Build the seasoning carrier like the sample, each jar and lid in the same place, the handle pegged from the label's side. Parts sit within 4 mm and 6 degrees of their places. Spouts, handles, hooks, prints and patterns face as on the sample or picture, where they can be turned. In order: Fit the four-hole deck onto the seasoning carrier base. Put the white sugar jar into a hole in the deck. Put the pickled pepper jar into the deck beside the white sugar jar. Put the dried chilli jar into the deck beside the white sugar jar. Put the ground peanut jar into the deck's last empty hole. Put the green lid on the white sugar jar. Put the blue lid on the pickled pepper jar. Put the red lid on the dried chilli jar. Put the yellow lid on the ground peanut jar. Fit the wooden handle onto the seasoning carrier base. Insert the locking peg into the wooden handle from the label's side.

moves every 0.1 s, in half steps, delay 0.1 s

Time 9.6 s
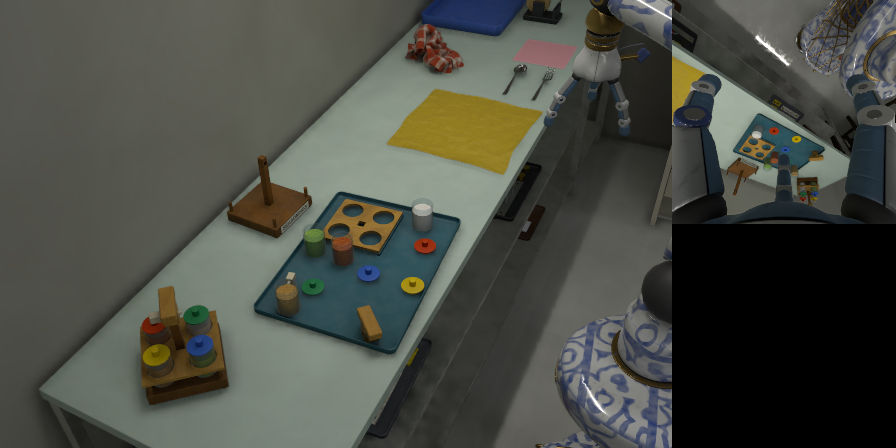C540 R616694560500600500465500406142t500418647i571541647m429541647e657654493

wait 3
Re504488497
R500502500e506478496
Re508474497
Re508474497
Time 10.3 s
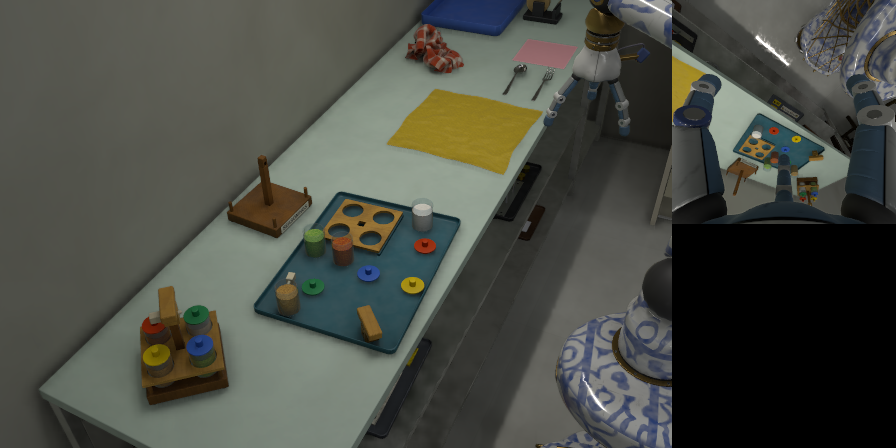C540 R616695560500600500465500406142t500418647i571541647m429541647e658650493

Re508470497
Re510466498
Re510464498
Re509462500
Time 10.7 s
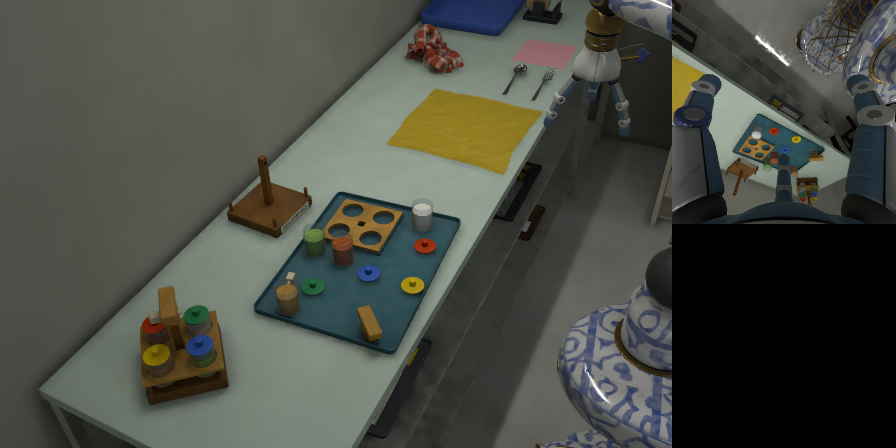C540 R616695560500600500465500406142t500418647i571541647m429541647e660645492

Re509462500
Re507462499
Re506462501
Re505462503
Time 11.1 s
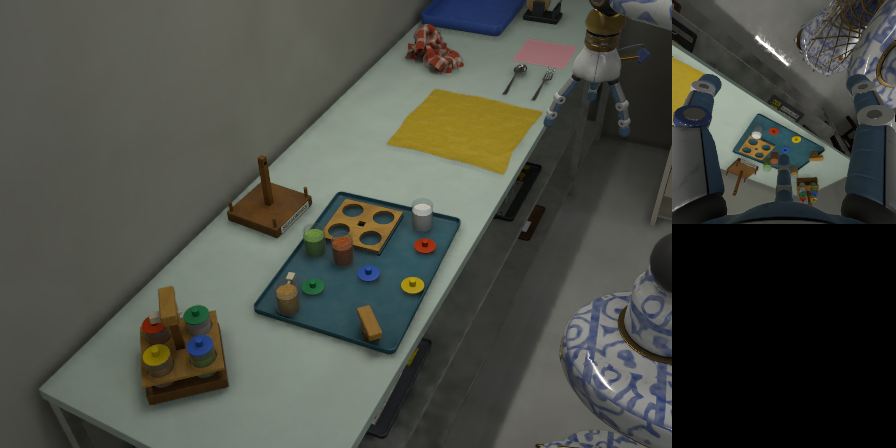C540 R616695560500600500465500406142t500418647i571541647m429541647e662635493

Re505462503
Re505462503
R500498500e505466504
Re503472504
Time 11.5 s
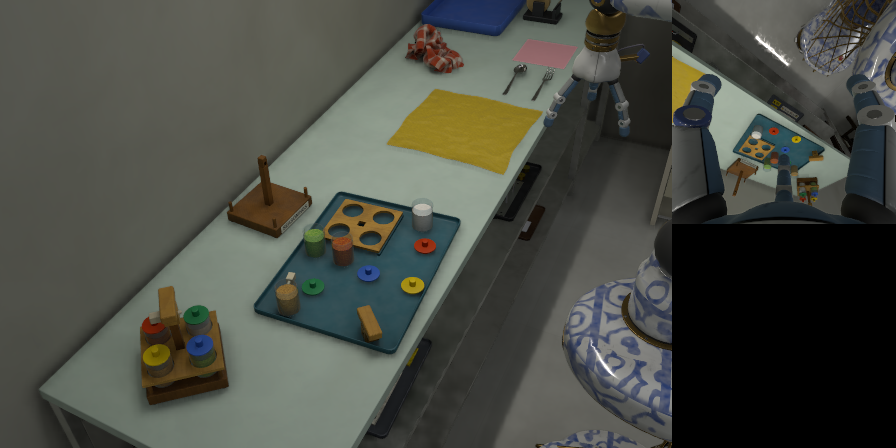C540 R616695560500600500465500406142t500418647i571541647m429541647e662628493

Re501478503
hold
R500498500e502490501
Re502492501
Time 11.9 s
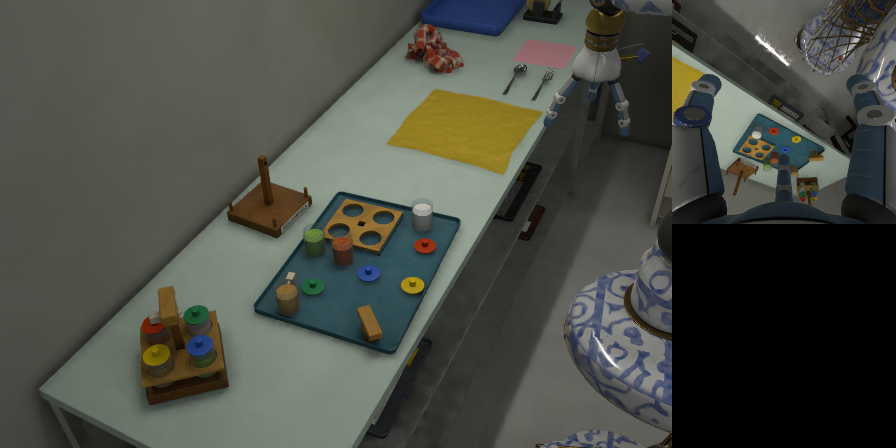C540 R616695560500600500465500406142t500418647i571541647m429541647e663623494

hold
hold
hold
hold
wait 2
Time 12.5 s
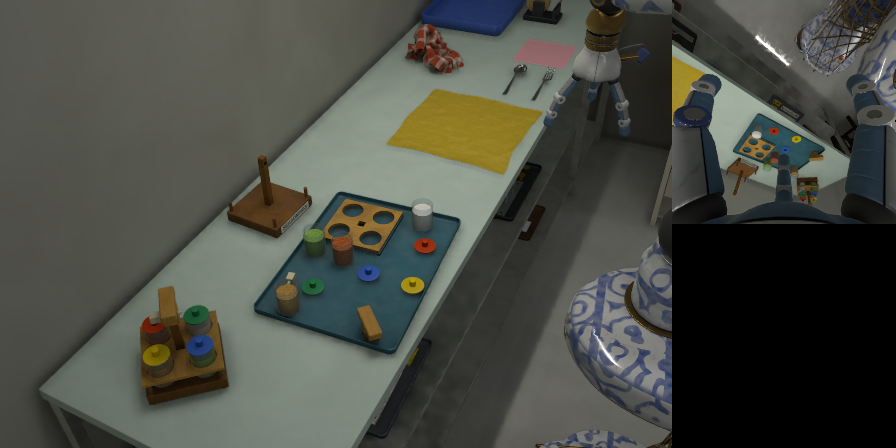C540 R616694560500600500465500406142t500418647i571541647m429541647e663623494

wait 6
B501500500
B506499498
B513498496
B519497494
B525497493
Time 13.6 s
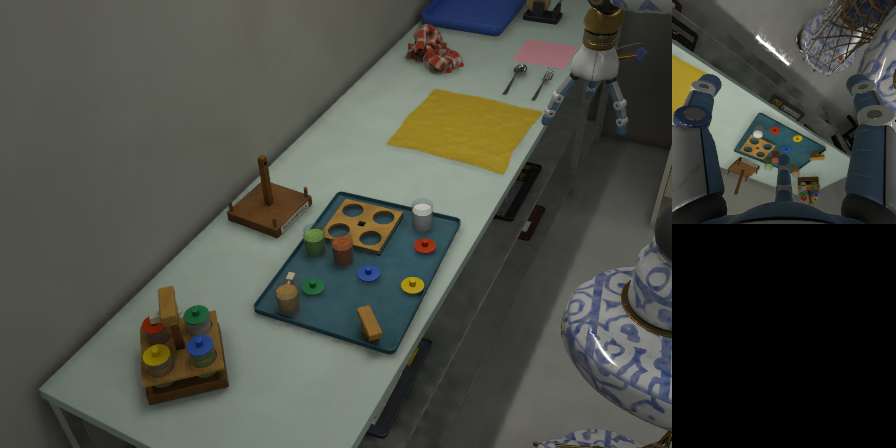C540 R614694562500600501465500406142t500418647i571541647m429541647e659623496

B530496492
B535495490
B540494488
B543493487
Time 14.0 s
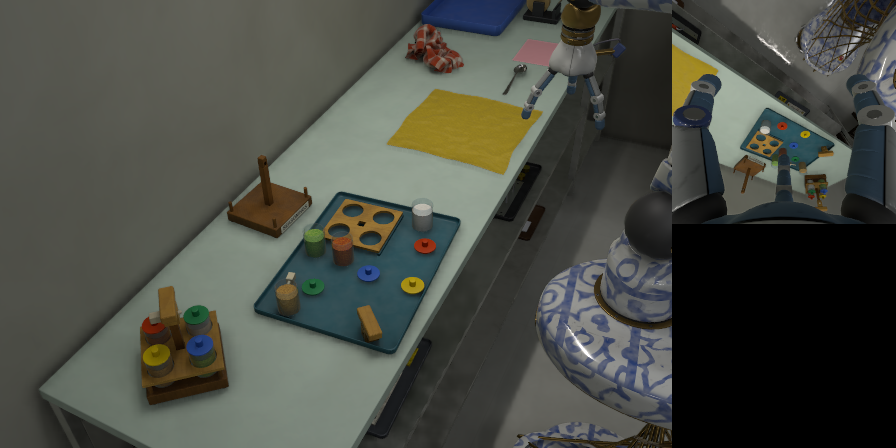C540 R604694570500600501462500408142t500418647i571541647m429541647e646623503

B545493487
B547493487
B548493486
B548493486
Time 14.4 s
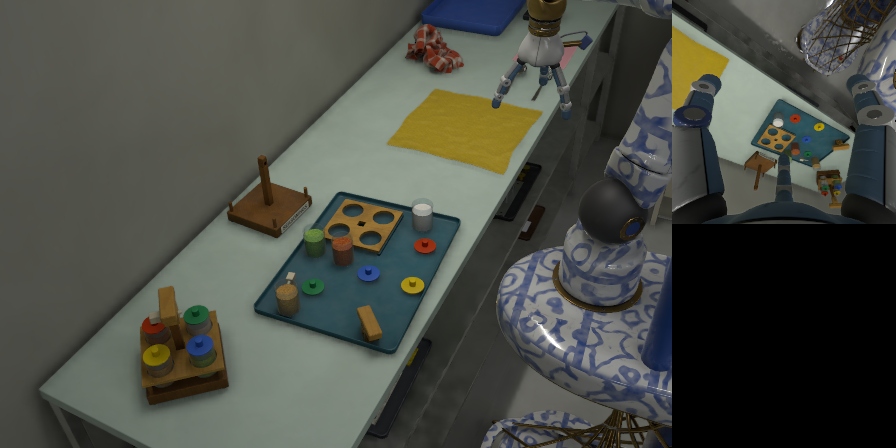C540 R590694581500600501458500409142t500418647i571541647m429541647e630623513

B547493486
B545493487
B542494488
B539494489
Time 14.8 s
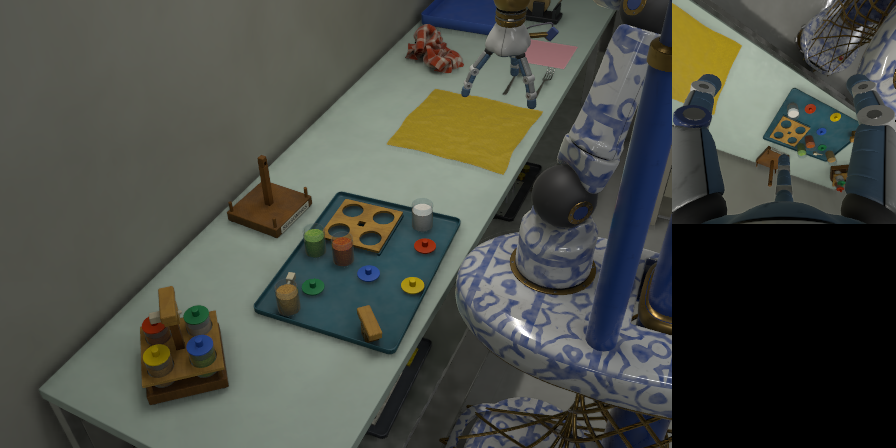C540 R578694593500600500455500411142t500418647i571541647m429541647e617623522

B534495490
B529496492
B524497493
B518497495
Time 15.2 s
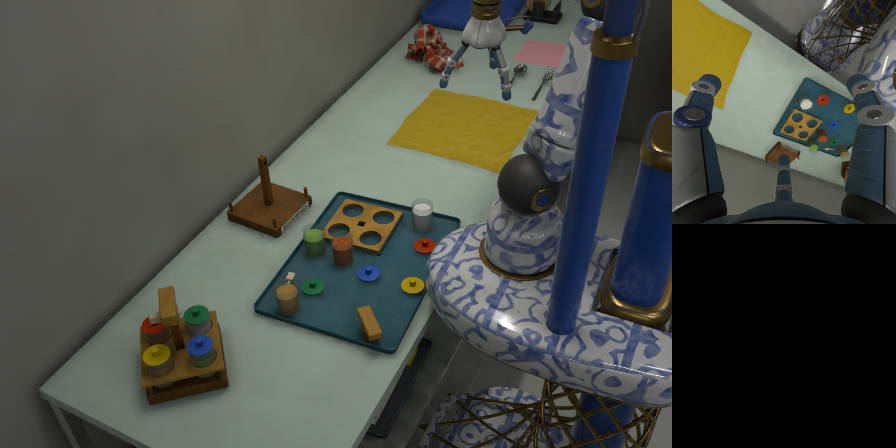C540 R568694603500600500452500412142t500418647i571541647m429541647e603623532

B511498497
hold
hold
hold
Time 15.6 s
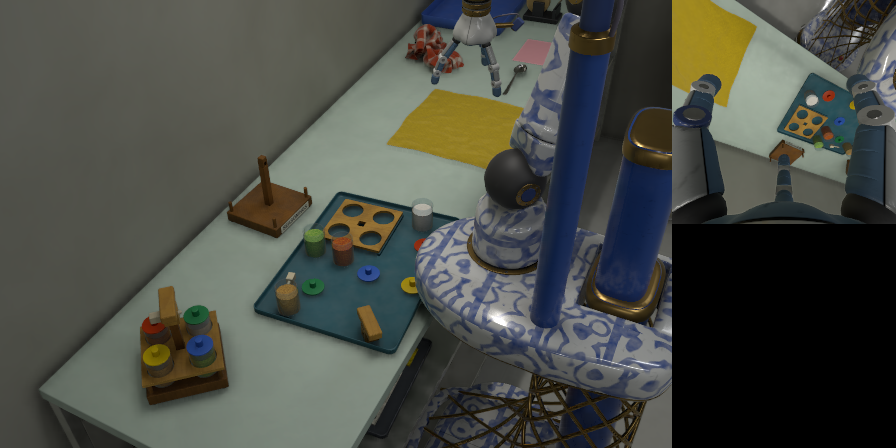C540 R565694606500600500451500413142t500418647i571541647m429541647e601623533

hold
hold
hold
R490512497499500502500t500502500i498499500m502499500
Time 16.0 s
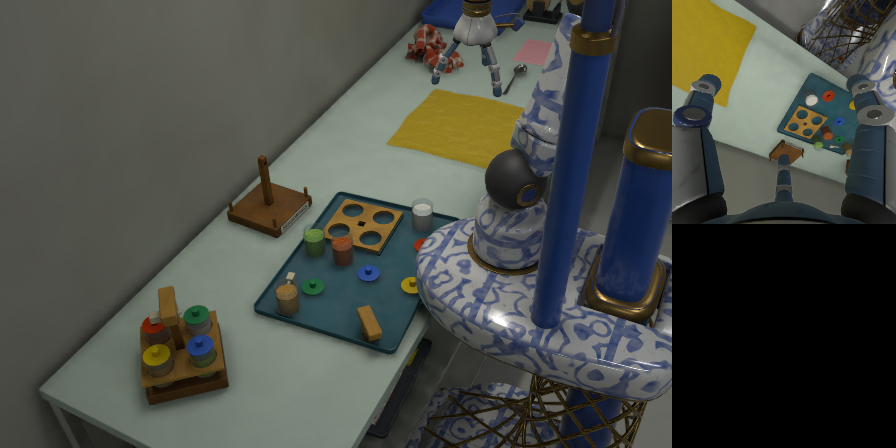C540 R565694606500600501451500413142t500418647i571541647m429541647e601623533

R478528496t500508500i493496500m507496500
R463544493500500504500t500512500i490494500m510494500
R452556490500500504500t500511500i491495500m509495500
R442568487500500504500t500508500i491495500m509495500
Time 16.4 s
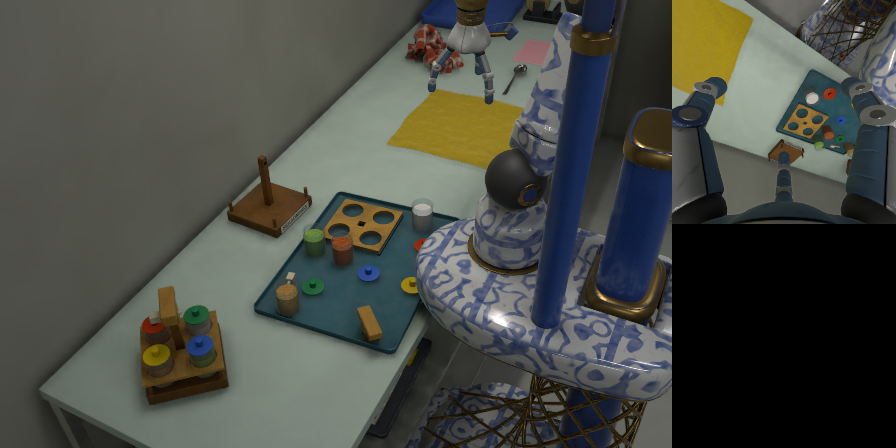C540 R559702604497600500451499413127t500429647i562536647m438536647e600623536

R435576488500498504500t500506500i491495500m509495500
R433580487500496504500t500505500i491495500m509495500
R433580487t500505500i491495500m509495500
R431580486501498503500t500507500i491495500m509495500
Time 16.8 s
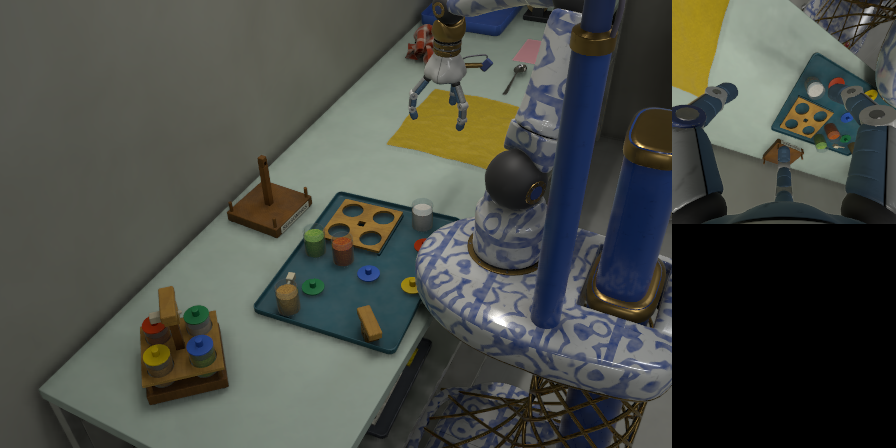C540 R547717602495600499453497412107t500436647i552530647m448530647e597624544

R431580486501496503500t500508500i491495500m509494500
R431578486t500508500i490494499m510494499
R432580485502498501500t500508500i490494495m510494495
R434580485503496499500t500508499i490494490m511494490e441530562
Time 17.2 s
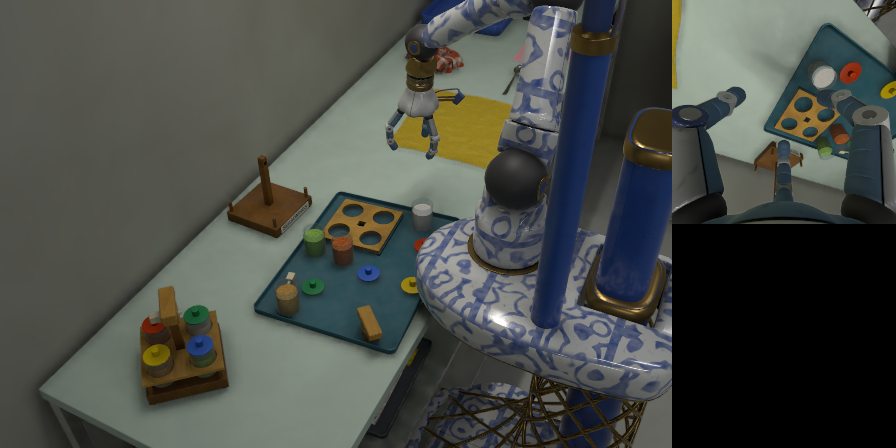C540 R530737599494600499455497411080t500446647i540523646m460523646e588631562

R433580487t500508500i490494488m510495488e433534561
R431580486501498498500t500510494i496498494m503498494e429540559
R433578487502498496500t500512490i497498495m502499495
R439572488504496497500t500511488e435552551
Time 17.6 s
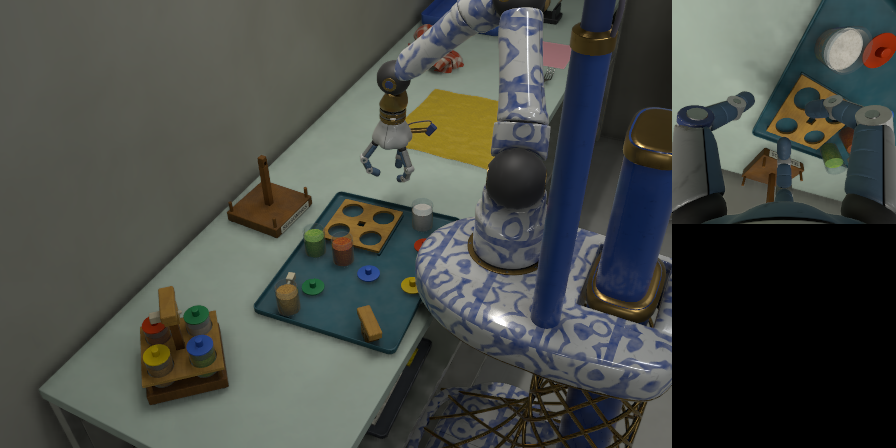C540 R515755596496600499457497410056t500459643i529517635m471517635e572640576

R447566490504498497500t500510496i494497496m506496496e449556546
R461552492502498496500t500498501i500500499m500500499e464552538
R476538495t500499499e480542528
R490526497t500502497i498499499m503499499e489526517
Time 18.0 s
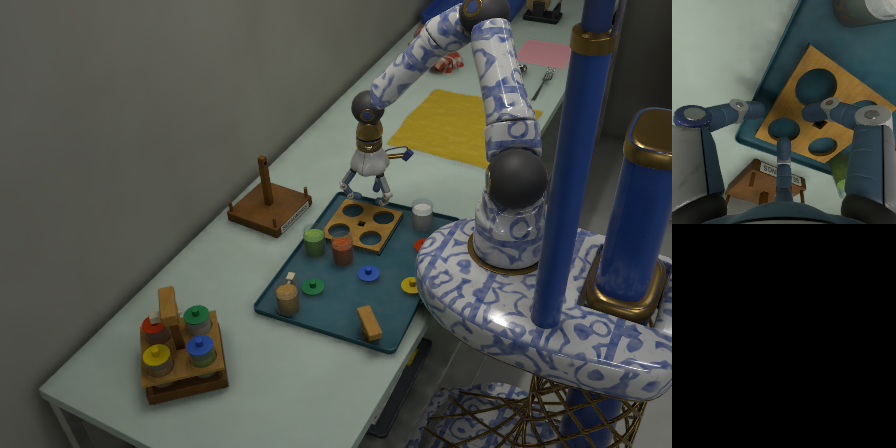C540 R505767594499600500458499409045t500468637i525515632m474515632e564650583

R498516499t500508497i491495496m510494496e494512508
R500508500501500498500t500500499i501501501m499501501e499508506
R500504500t500498498e504510506
Rt500497499e505506504
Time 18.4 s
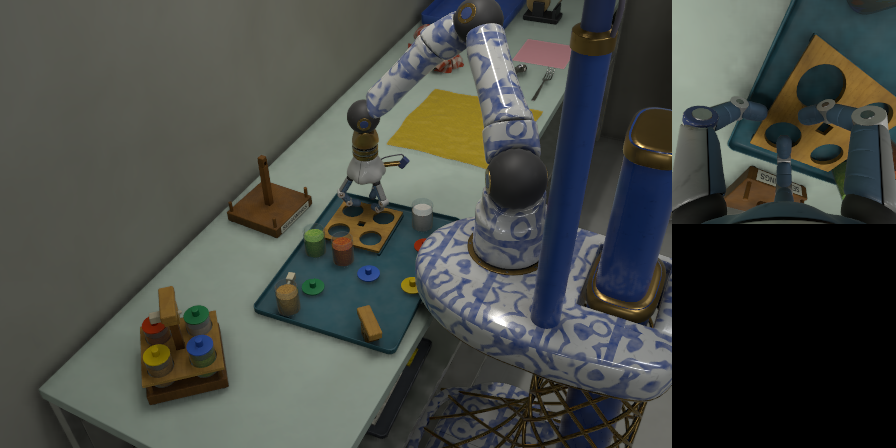C540 R504772593500600500459500409037t500471634i522513630m478513630e563654586

hold
hold
R500500500i501500500
R501502498
R505510498
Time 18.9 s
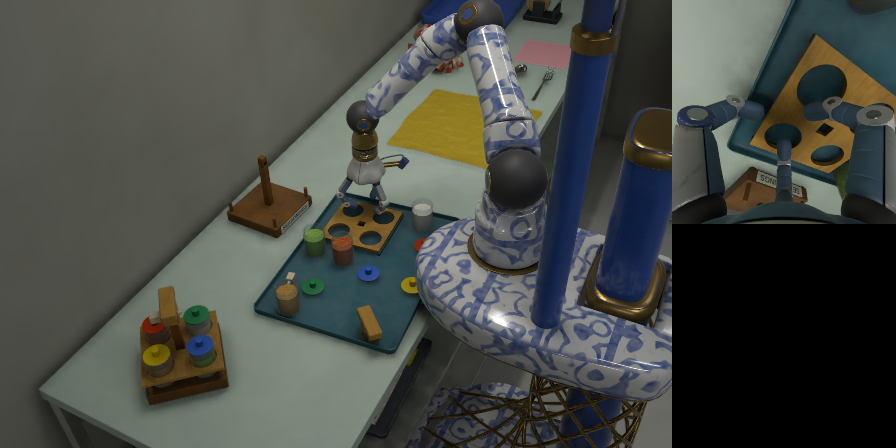C540 R504772593500600500459500409048t500468633i527516633m472516633e563655586

R509518495e508514511
R507522495e511522514
R504520497502500501500e505520512
R500512500
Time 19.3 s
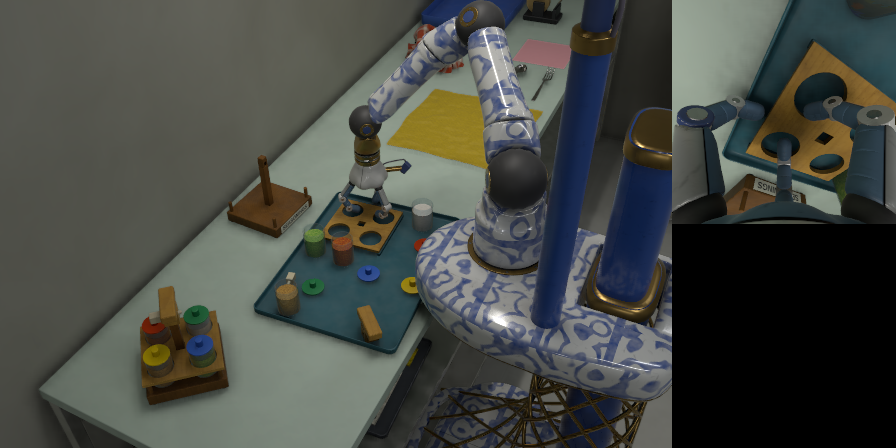C540 R505776593500600500459500409048t500468633i528516633m472516633e564659589

hold
hold
Rt500502500i498499500m502498500
Rt500504500i496498500m504497500
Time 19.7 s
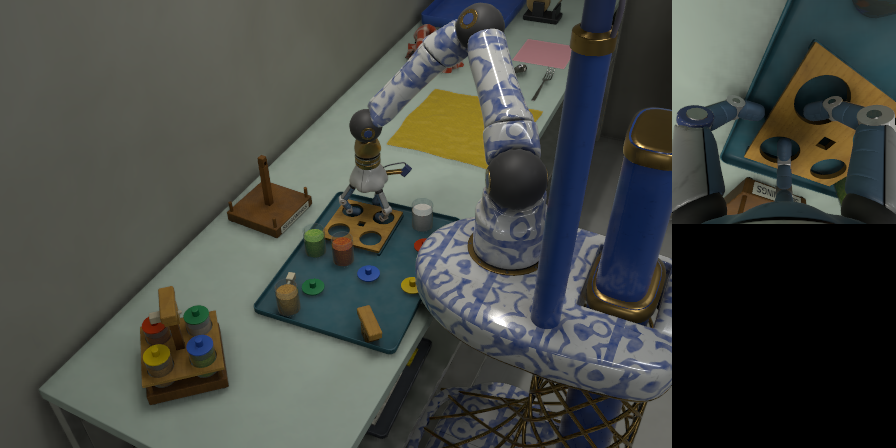C540 R505777593500600501458501409047t500469632i527516633m473516633e564659589

Ri495497500m504497500
Ri496497500m505497500
Rt500505501i496497500m505498500
Rt500505501i495498500m505498500
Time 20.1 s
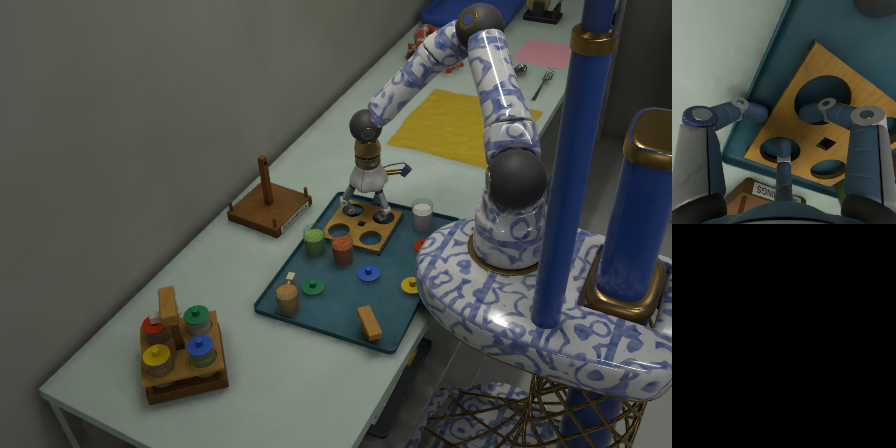C540 R505777593500600501458501409035t500473632i522512633m478512633e564659589

Rt500504500i495498500m505497500
Rt500501498i495498497m504497497
Rt500507495i488493492m512493492
Rt500513492i482489486m519490486
Rt500514492i481490486m519490486
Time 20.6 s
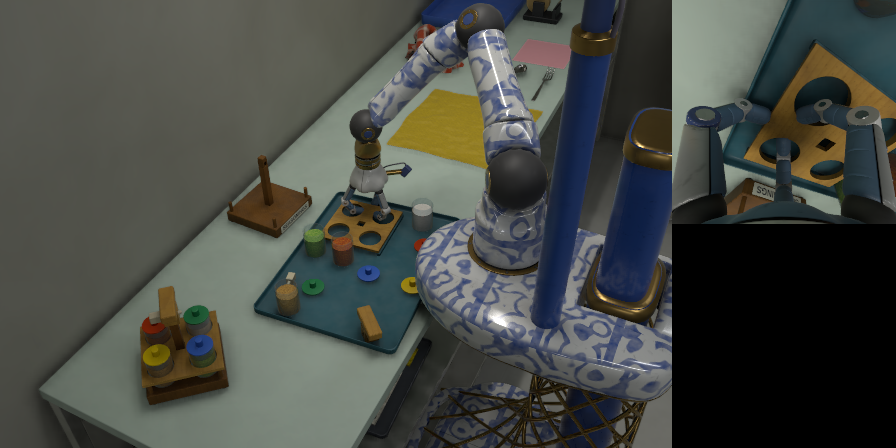C540 R505777593500600501459501409029t500476631i520510632m481510632e564659589

hold
Rt500512494
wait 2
R500494500
R500486500
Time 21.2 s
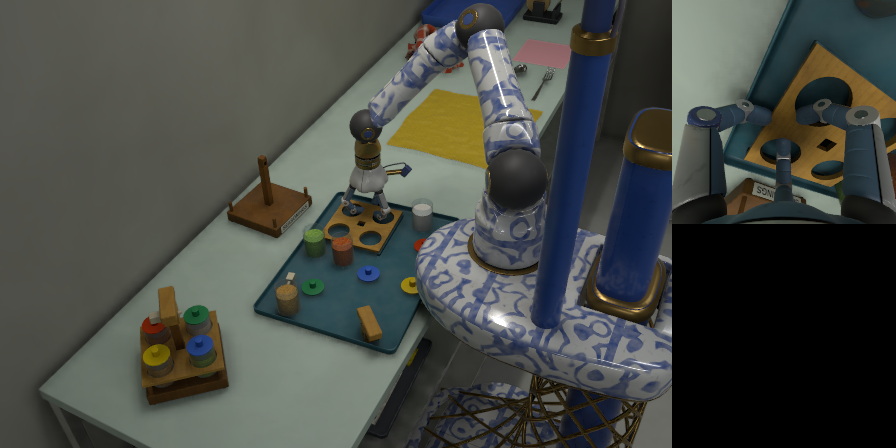C540 R505776593500600501459501409028t500477631i520510631m481510631e564659589

R500480500
R501476498
R500468500
R500464500
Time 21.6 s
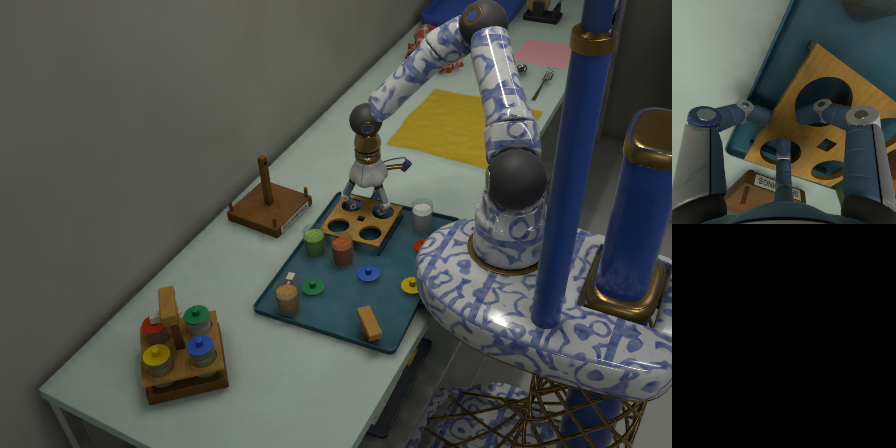C540 R505771593500600501458501409028t500477631i520510631m481510631e566655587

R501468498
R500476500
R500486500
hold
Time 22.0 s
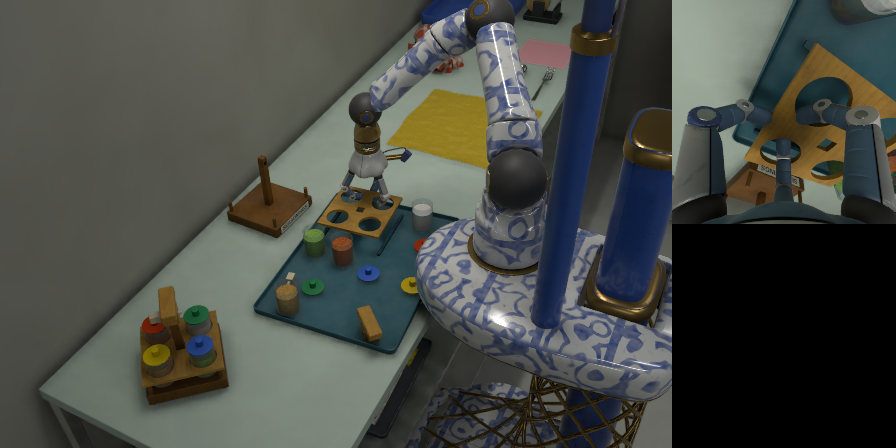C540 R505766593500600501459501409028t500477631i520510631m481510631e568653586

hold
R504490502
R504478506
R490464511
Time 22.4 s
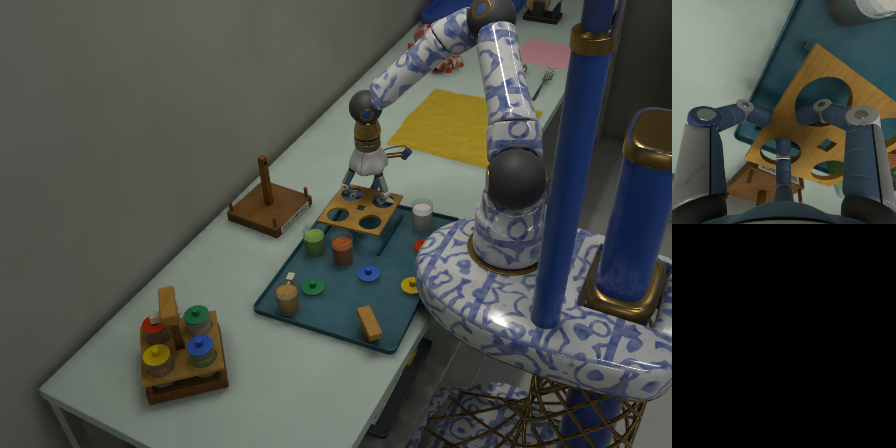C540 R506763593500600501458501409028t500477631i520510631m481510631e570652585

R468454516497502501500
R443444521497504501500
R429438523500504500500
R420436523500506500500
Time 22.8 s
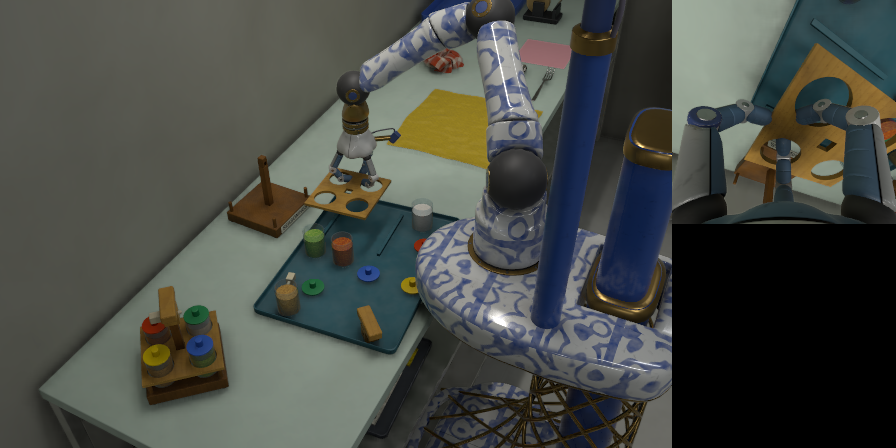C540 R497753597500600500457500410028t500477631i520510631m481510631e568651584

R414438525500506500500e440506495
R410442525500506500500
R408446524502506501500
R408450529501506503500i481492488m519492488
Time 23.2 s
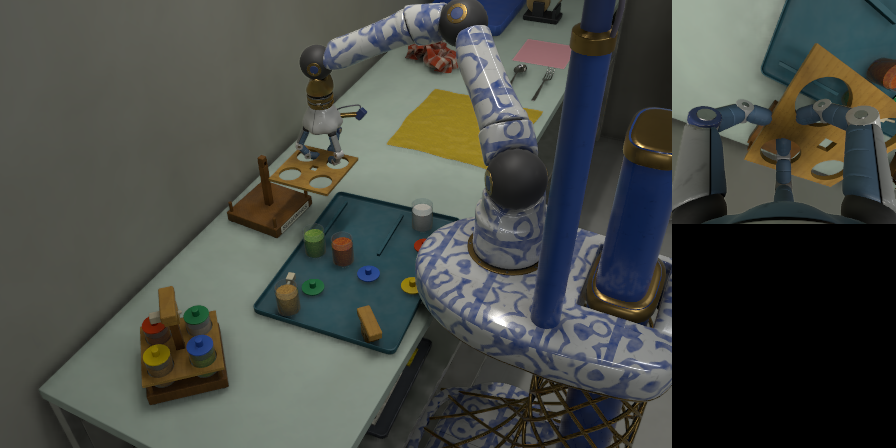C540 R475738603500600500452500412028t500477631i520510631m481510631e551654584

R407454530501508503500
R409464531
R414476529502504501500
R436496527502504501500
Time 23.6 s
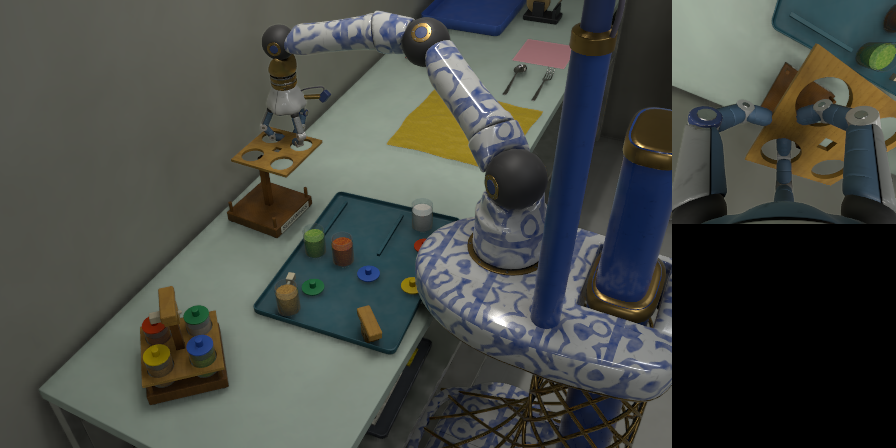C540 R458731609500600499449499414028t500478631i520511631m481511631e537661582

R458512522502504501500
R480518515
R492516507
R499510502
